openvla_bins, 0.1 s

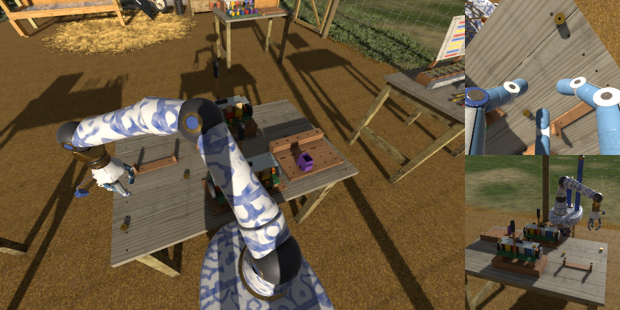R -380 115 640, 1 64 77, -61 -61 51, 39, tips 0 -28 147, 24 14 146, -24 14 147. Base. Camera 784, 0 -64 -77

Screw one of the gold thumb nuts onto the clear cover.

122 141 135 128 109 105 72 128 128 128 128 128 128 128 128 128 128 128 128
